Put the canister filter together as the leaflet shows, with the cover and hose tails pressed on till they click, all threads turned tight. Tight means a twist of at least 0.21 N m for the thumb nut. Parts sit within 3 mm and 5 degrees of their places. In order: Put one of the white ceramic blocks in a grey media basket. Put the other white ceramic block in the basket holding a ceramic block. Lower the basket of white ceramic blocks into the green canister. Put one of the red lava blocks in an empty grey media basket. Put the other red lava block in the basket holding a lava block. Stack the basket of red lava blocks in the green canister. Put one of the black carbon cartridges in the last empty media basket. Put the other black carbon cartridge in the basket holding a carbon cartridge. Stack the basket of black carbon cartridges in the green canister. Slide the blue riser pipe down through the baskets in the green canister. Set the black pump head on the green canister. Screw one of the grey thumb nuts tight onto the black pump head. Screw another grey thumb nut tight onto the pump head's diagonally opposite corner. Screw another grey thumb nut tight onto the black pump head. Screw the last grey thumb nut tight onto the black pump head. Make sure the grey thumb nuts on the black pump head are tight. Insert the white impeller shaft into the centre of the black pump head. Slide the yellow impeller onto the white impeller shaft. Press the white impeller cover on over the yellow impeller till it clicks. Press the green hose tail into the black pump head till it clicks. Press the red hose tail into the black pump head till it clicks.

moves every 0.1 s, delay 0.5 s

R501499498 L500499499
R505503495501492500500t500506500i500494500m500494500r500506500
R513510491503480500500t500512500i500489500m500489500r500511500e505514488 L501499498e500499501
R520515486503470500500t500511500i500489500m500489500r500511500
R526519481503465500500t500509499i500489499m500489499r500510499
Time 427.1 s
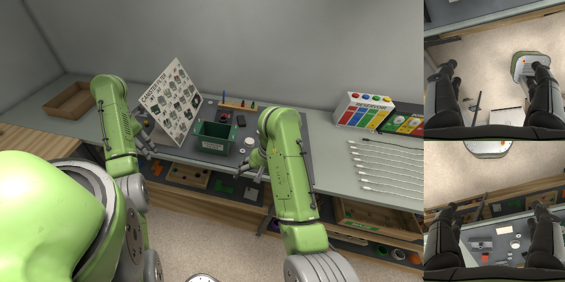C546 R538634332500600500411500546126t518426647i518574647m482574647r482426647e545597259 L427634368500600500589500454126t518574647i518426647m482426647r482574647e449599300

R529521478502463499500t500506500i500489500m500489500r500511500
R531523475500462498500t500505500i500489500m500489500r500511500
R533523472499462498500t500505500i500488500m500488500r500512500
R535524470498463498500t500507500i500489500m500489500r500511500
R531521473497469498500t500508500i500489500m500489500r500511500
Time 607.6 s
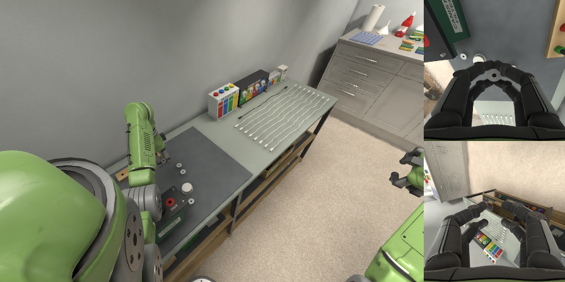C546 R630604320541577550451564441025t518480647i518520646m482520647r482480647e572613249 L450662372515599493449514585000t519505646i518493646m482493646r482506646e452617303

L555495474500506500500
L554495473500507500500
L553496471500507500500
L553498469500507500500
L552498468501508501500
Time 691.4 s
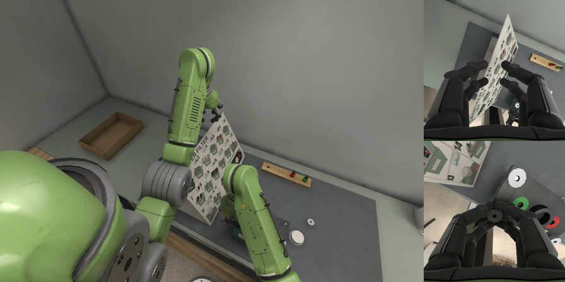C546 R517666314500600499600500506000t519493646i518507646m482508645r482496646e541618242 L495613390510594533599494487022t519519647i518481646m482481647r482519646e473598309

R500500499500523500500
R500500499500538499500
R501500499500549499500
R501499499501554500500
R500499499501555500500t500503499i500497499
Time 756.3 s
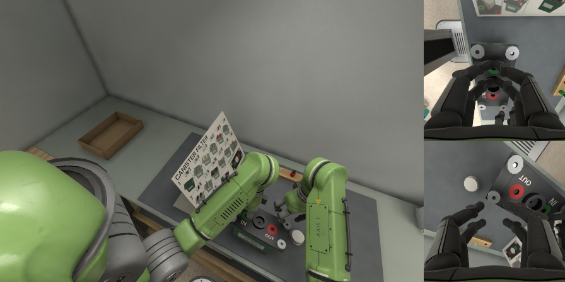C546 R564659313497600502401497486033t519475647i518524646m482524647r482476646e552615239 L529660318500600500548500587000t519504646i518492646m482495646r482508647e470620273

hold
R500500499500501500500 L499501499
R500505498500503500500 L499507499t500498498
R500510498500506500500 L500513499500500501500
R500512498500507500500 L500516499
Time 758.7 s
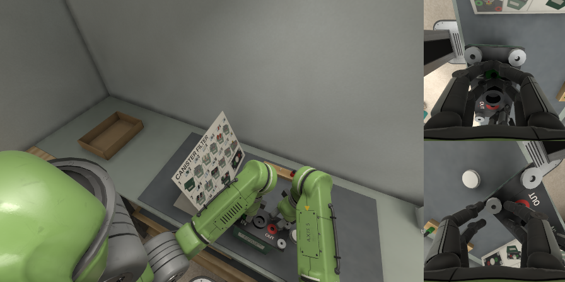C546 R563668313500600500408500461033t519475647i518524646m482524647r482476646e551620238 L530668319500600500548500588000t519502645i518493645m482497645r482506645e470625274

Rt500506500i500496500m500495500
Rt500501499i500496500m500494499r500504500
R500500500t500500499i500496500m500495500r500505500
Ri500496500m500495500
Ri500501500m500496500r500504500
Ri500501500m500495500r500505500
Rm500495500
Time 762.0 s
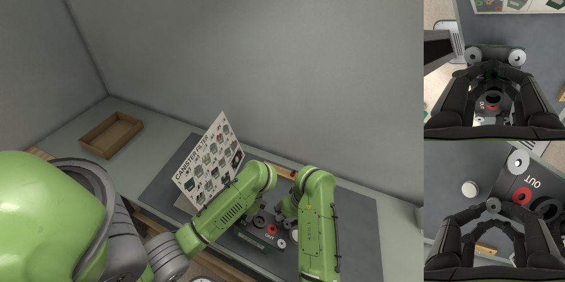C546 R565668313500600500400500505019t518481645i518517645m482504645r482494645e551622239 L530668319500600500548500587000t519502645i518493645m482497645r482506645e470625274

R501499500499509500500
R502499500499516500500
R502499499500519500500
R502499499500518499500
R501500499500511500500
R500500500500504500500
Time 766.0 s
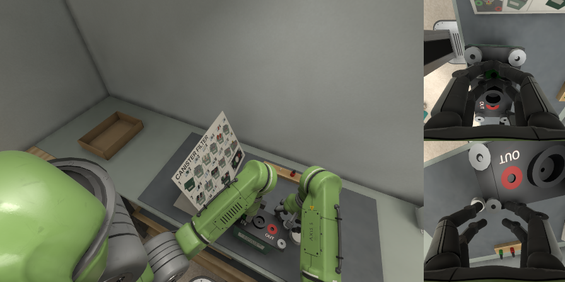C546 R568667312499600500426500568036t518473647i518525647m482523647r482477646e552626240 L530668319500600500548500587000t519502645i518493645m482497645r482506645e470625274

R489500488500470500500
R487500486500465500500
R486500486500463500500
R486501486500463500500
R486501486500463500500
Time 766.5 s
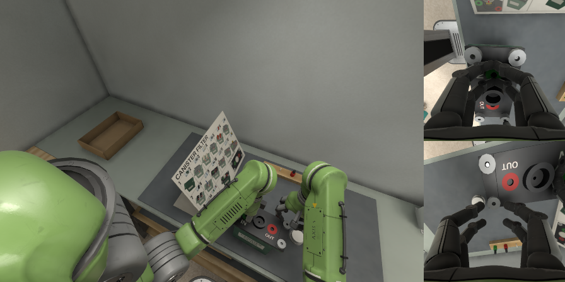C546 R566660310500600500418500557032t519476647i518524647m482524647r482476647e552621239 L530668319500600500548500587000t519502645i518493645m482497645r482506645e470625274

R486500487500464500500
R488500488500468500500e498500488
R491501491500475500500e499502491
R495500495499486500500e499501495
Re500499499
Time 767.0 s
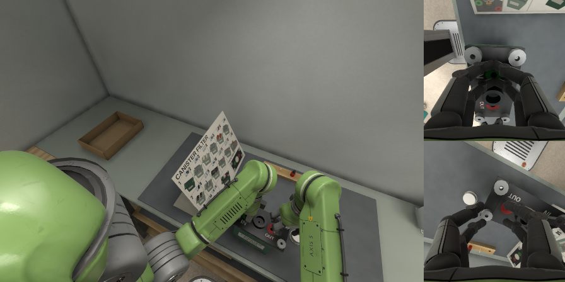C546 R559660303500600500400500497032t519476647i518524647m482524647r482476647e549619230 L530668319500600500548500587000t519502645i518493645m482497645r482506645e470625274

R500501501500500500500
R500501501
hold
hold
R500505500500503500500
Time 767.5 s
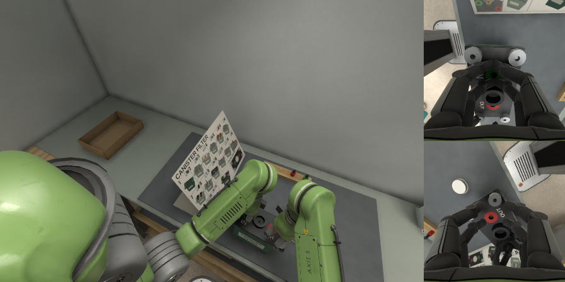C546 R554660298500600500414500448032t519476647i518524647m482524647r482476647e548618224 L530668319500600500549500587000t519502645i518493645m482497645r482506645e470625274

R500509500499506500500
R500511500499507500500
R500512501500506500500
R501511501500506500500
R501509500500506500500
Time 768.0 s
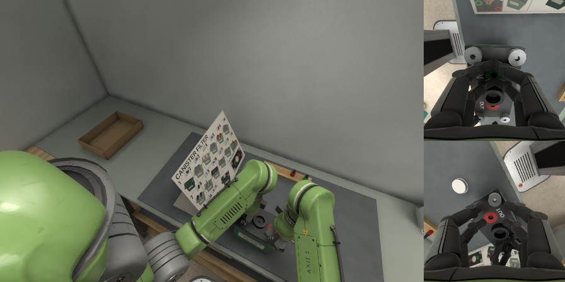C546 R554660298500600500414500449032t519476647i518524647m482524647r482476647e548618224 L530668319500600500549500587000t519502645i518493645m482497645r482506645e470625274

R500505500
hold
hold
R500501501
R500501501501500500500t500503500i500497500m500497500r500503500
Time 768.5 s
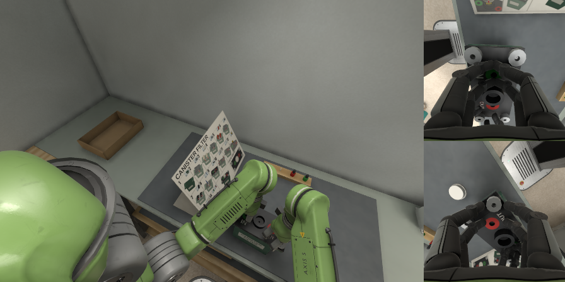C546 R554666297500600499409500459032t519476647i518524647m482524647r482476647e548622224 L530668319500600500549500587000t519502645i518493645m482497645r482506645e470625274

Rt500505500i500495500m500495500r500505500
Ri500495500r500505500
Rt500505500i500495500m500495500r500505500
Rt500499500i500495500m500495500r500505500
Rt500499500i500499500m500495500r500505500
Rm500495500r500505500
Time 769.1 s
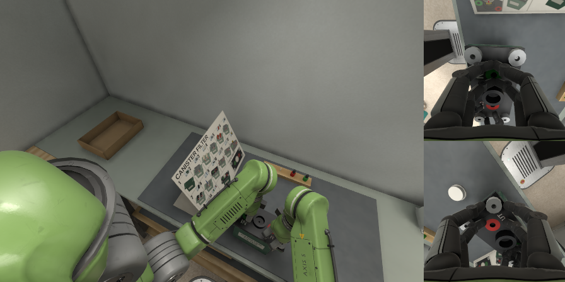C546 R554667298500600500408500461029t519477646i518523647m482523647r482477647e548623223 L530668319500600500549500587000t519502645i518493645m482497645r482506645e470625274

Ri500500499m500495500r500505500
Rm500495500r500505500
R500500501m500495500r500505500
R500500501m500495500r500505500
Rm500495500r500505500
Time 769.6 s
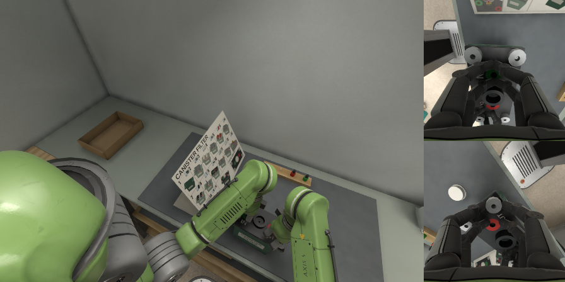C546 R554667298500600500408500461025t519479647i518520647m482515647r482484647e548623223 L530668319500600500548500587000t519502645i518493645m482497645r482506645e470625274

Rt500501500m500497500r500503500
Rt500512496i500484494m500485492r500515492
Rt500523490i500468485m500471481r500529481
Rt500530484i500459475m500463471r500537471
R500500501500501500500i500460476m500464473r500536473
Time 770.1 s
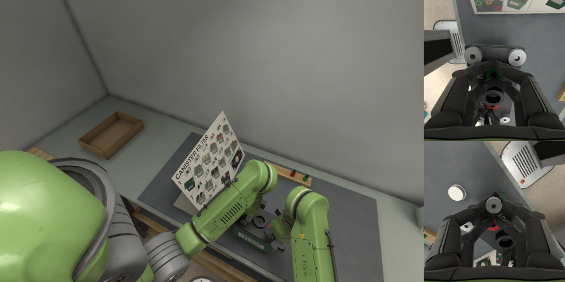C546 R554667298500600500408500461025t519479647i518520647m482508647r482492647e548623223 L530668319500600500548500587000t519502645i518493645m482497645r482506645e470625274

R501500501500508500500
R502499501500516500500
R503499501500520500500
R503499501500519500500
R501499501500512500500
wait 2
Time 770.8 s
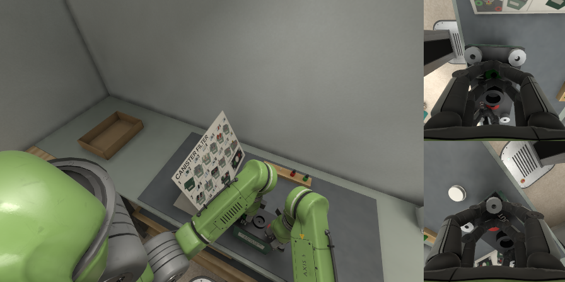C546 R554668298500600500406500465019t518482646i518518646m482505645r482495645e548624223 L530668319500600500549500587000t519502645i518493645m482497645r482506645e470625274

R500499501499505500500
R501499501499509500500
R502499501500511500500
R501499501500510500500
R500499501500507500500
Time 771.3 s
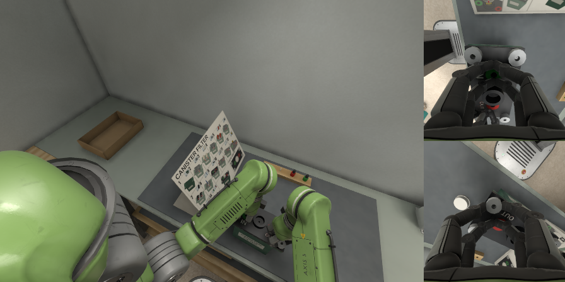C546 R555667298500600501401500489019t518482646i518518646m482505645r482495645e548625224 L530668319500600500549500587000t519502645i518493645m482497645r482506645e470625274

hold
hold
R501500500500509500500
R502500500500516500500
R502500500499512500500
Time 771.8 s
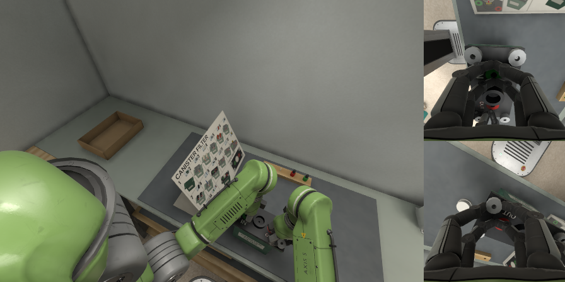C546 R556667298500600500400500502020t517482646i518518646m482505645r482495645e549626225 L530668319500600500549500587000t519502645i518493645m482497645r482506645e470625274

R500500499499505500500
Lt500474483
Rt501528486i499461477
R500499498500501500500i499461477
R501499497500508500500i499461477
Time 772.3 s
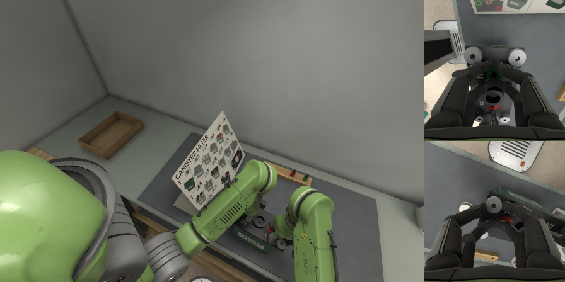C546 R557667298500600501401500515018t517483645i518517646m482505645r482495645e549626225 L530668318500600500549500587000t519502645i518493645m482497645r482506645e470625274

R501500497499516500500i499461477
R502500497499519500500t501527486i498461477
R502500497499519500500i498462477
R501500497499512500500i498462477
Ri498462477
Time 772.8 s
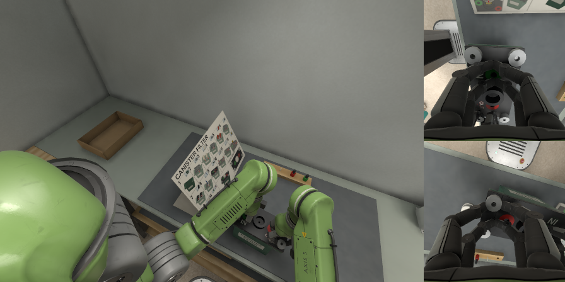C546 R557667298500600501402500520018t518483645i518517645m482505645r482495645e549627225 L530668318500600500549500587000t519502645i518493645m482497645r482506645e470625273

Ri498462477
Ri498462477
R499500497500502500500i498462477
R499500497500506500500i498462477e500496497 Le498505498
R500500497499510500500i498462477
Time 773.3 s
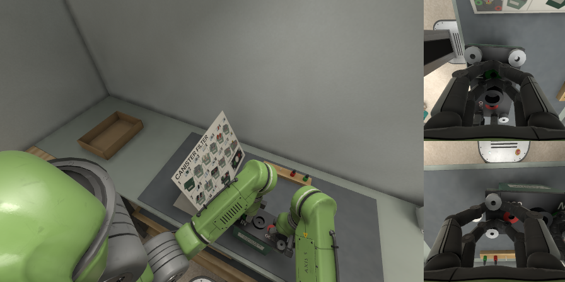C546 R558667298500600501411500546016t517483645i518516645m482505645r482495645e549628225 L530668318500600500549500587000t519502645i518493645m482497645r482506645e470625273

R500500496499512501500i498468480m500463473r500537473
R500500496499511500500t501523488i498471482m500464474r500535475
R500500497499507500500i497472482m500463473r500534475
Rt502523487i497472482
Ri497472482
Ri497472482
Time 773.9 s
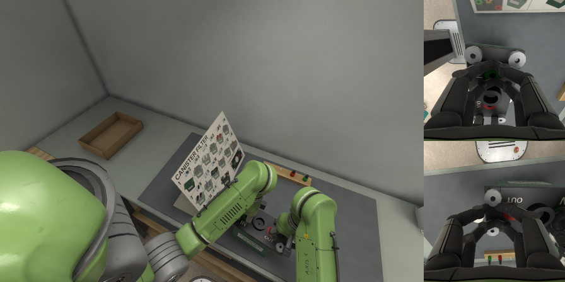C546 R558668298500600501415500553004t518488644i518508643m482504644r482497644e548628224 L530668318500600500549500587000t518502645i518493645m482497645r482506645e470625273

Rt501518491i498478487m500468480r500527482 L496509499i500538474r500463474
Rt500506497i499492496m500488495r500510495 L496504499t500482489i500529483m500528482r500471483
R499499498t500499500i500501500m500499500r500499500 L496498499t500496497i500512495m500510495r500489495
R499493498t500499500i500501500m500501500 L496491500t500512501i500493501m500489501r500508501
R499485498500499500500t501499500i500501500m500501500r500497501 L498484500t500504501i500500501m500499501r500500501
R498482498500492500500t501499499i500501499m500502499r500497500 L499482499t500498501i500502501m500501501r500498501
R496485498500483500500t501494501i500507501m500508500r500491501 L499485500t500497501i500502501m500503501r500497501
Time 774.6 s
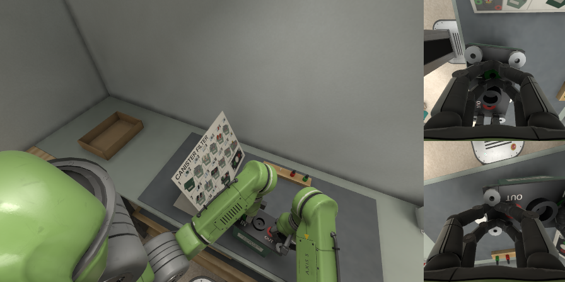C546 R559668297500600501421500561004t517488644i518508643m482507646r482499644e548628224 L530668318500600500549500587000t518502645i518493645m482497645r482506645e470625273

R495491499500473500500t500489501i500512502m500514500r500482501 L499491501t500496500i500504500m500503500r500496500
R495497501499465500500t500491502i500511503r500483502 L500497500t500496498i500506497m500507497r500494497
R494500501499462500500t500496501i500508502r500487501 Lt500487494i500519490m500520490r500480490
R493500500500462500500 L500500499500500499500t500493497i500512495m500512495r500488495
R493500499501462500500 L499500499t500497499i500505498m500506498r500495498
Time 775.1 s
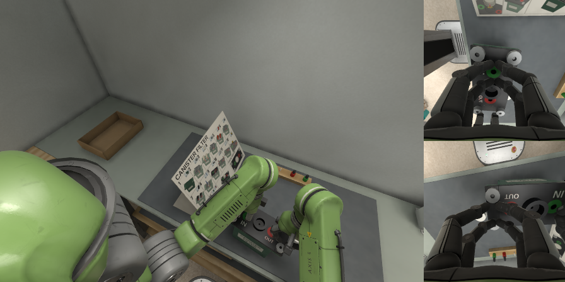C546 R558662297500600500416500554009t518485644i518510643m482510646r482495645e549625224 L529662318500600500548500587000t519507646i518492646m482494647r482508647e470622273

R493500499501462500500t501500500m500501500 Lt500498499i500504499m500505498
R494500499500467499500i500501500
R496500500500475499500
R498500500500486500500e500502501 Lr500495498
Lm500505498
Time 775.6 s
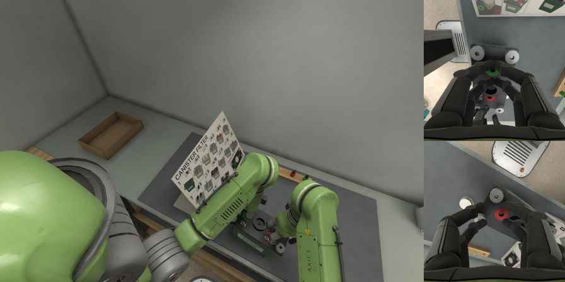C546 R555661297500600500400500491031t518476646i518523646m482523647r482477646e548620224 L529661318500600500548500587000t519505646i518494646m482495647r482506647e470621273

hold
hold
R499500498500500500500 Li500504498r500496498
Lm500504498
R499502496500501500500 L500503498t500498499
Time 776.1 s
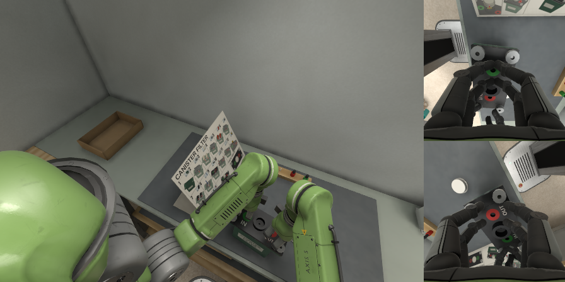C546 R553660298500600500415500448032t519476646i518524646m482524647r482476646e548618223 L529660319500600500548500587000t519506647i518493647m482495647r482507647e470621274

R500505491500504500500 L501509495t500498498m500504497
R500509490500510500500 L501513494
R500511495500517500500 L501514497r500496498e498504498
R500512498500521500500e500506500 L500513499501500500500m500504498e499504499
R500511499500520500500 L499511499
R499508499500515500500 L499508499
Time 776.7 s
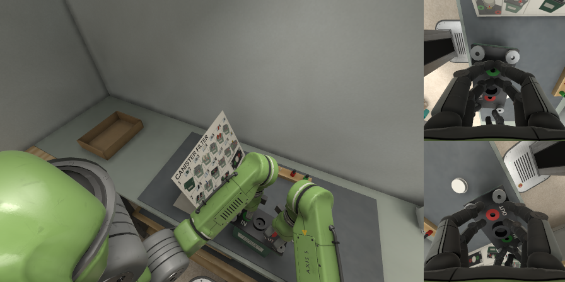C546 R553660297500600500414500449032t519476646i518524646m482524647r482476646e548618223 L529661318500600500548500587000t519506646i518493646m482495647r482507647e470621274

L499508499
R500501500500502500500 L499510499t500487494i500518491m500519491r500482491
Lt500477487i500531480m500532479r500469479
Lt500472482i500537472m500538471r500462471
R500500501 Lt500473483i500537473m500537472r500462472
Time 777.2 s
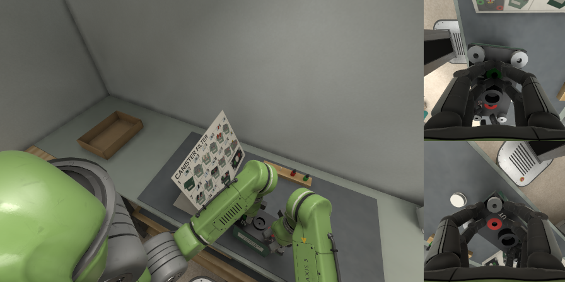C546 R553666294500600500403500476032t519476646i518524646m482524647r482476646e548621220 L529667317500600500548500587000t519507646i518494646m482494646r482507646e469624273

Lr500463473
hold
R500500501501499500500
R501500502t500504500i500496500m500495500r500504500 Lm500538472r500462473
Re500505502 Le498502499
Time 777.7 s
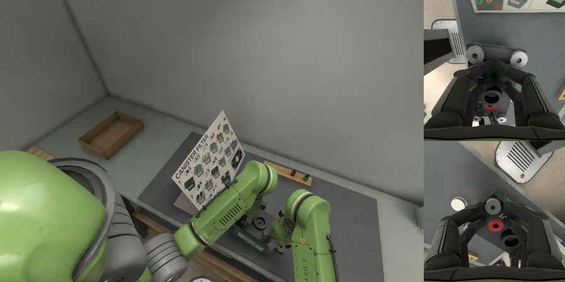C546 R554667295500600500402500483032t519476646i518524646m482524647r482476646e548622221 L530667318501600502548498587000t519505645i518495645m482496645r482505645e470624273

Rt500504500m500495500r500504500
Rt500504500i500496500m500495500r500504500
Rt500502500m500495500r500504500
Rt500499500i500499500m500495500r500504500
Ri500501500m500495500r500504500
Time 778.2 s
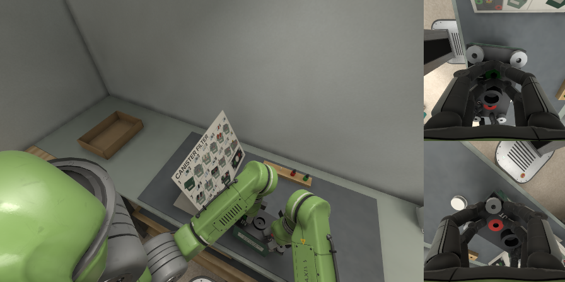C546 R554667295500600501402500482028t519478646i518522646m482522647r482478646e548623221 L530667318501600502548498587000t519504645i518495645m482496645r482505645e470624273

Rm500495500r500504500
Rm500495500r500504500
Rm500495500r500504500
Rm500495500r500504500
Rm500494500r500504500
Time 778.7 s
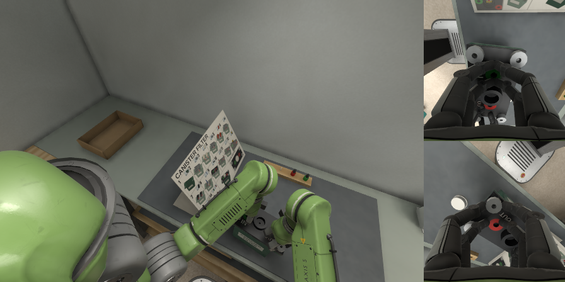C546 R554666295500600501402500482024t519479647i518520646m482515647r482483646e548623221 L530667318501600502548498588000t519504645i518495645m482496645r482505645e470623273

Rr500505500
Rr500505500
Rr500505500
Rt500506498i500492497m500490495r500508496
Rt500518493i500475490m500474485r500523486
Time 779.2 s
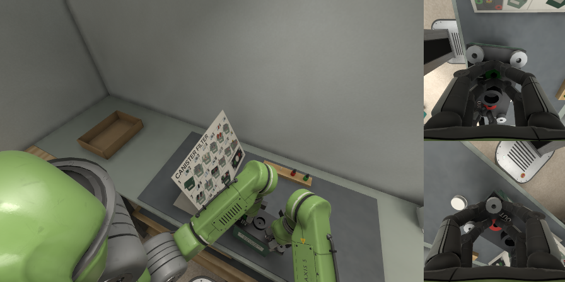C546 R554666295500600501402500482026t519479647i518521646m482508647r482489646e548623221 L530667318501600502548498588000t519504645i518495645m482496645r482505645e470623273

Rt500501500i500499500m500497499r500503499
Rt500511496i500485494m500482490r500518491
Rt500522490i500470485m500468478r500532480
Rt500529485i500461477m500460469r500540470
hold
R500499500500505500500r500539471
R502499501500513500500
R503499501500518500500
R503499500500520500500
R502499500500516500500
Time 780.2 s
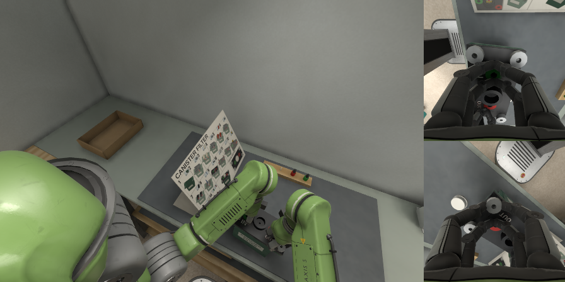C546 R554666295500600501402500482019t519482646i518517645m482504646r482494646e548623221 L530667318501600501548498588000t519504645i518495645m482496645r482505645e470623273

hold
hold
hold
R501500500500508500500
R502500500500514501500
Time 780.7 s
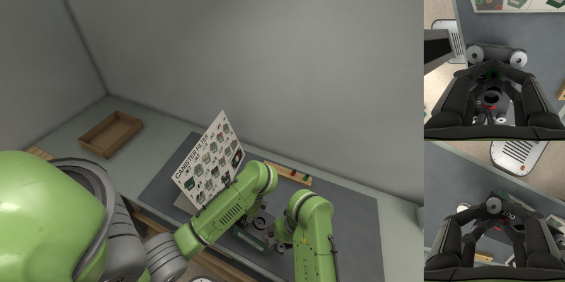C546 R555666295500600501400500507019t517482646i518517645m482504646r482494646e548625221 L530667318501600502548498588000t519504645i518495645m482496645r482505645e470623273

R501499500500511501500
R500500500500505500500
hold
hold
Rt501522490i499470485m500468479r500531480 L498502499i500537474m500537473r500463474
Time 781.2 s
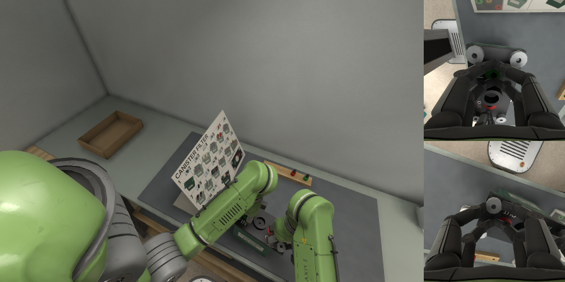C546 R555666295500600501401500517019t517482646i518517645m482504646r482494646e548625222 L530667318501600501548498587000t519504645i518495645m482496645r482505645e470623273

R500498500t500508498i500489497m500488495r500512495 L498495498t500481489i500528482m500529482r500471482
R500491500t500499500i500500501m500501500r500499500 L498486499t500499498i500506496m500506496r500493496
R500484500t501498501i500502501r500502501e500486502 L498480498t500516501i500485501m500484501r500515501e502494501
R499481502500496500500t502510497i500485495m500484492r500515493e500490501 L493482494t500519501i500481501m500480501r500519501e497491498
R497486502499489500500t501521491i500470485m500469480r500530481 L487488491t500516502i500482502
R497493505499482500500t501528485i500461476m500459469r500540469 L483495488m500490501
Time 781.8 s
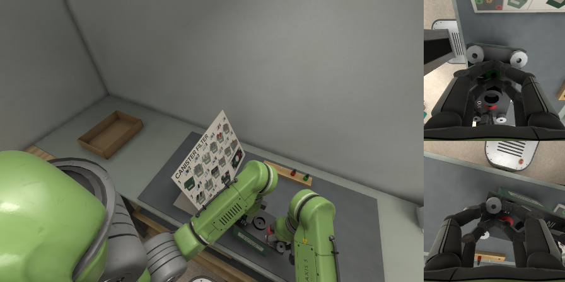C546 R555666295500600501403500523019t517482646i518518645m482504646r482494646e548626222 L530667318500600501548499587000t519504645i518495645m482496645r482505645e469623273

R497498507500477500500t500496504i500507505m500499500r500502500 L483499488499500500500
R496499509500470499500t500496505i500507507 L489500492
R495500511500464499500t500497504i500506506
R496500510500466500500t500503501i500499502m500498499
R496500508500472500500t500505500i500495500r500503499
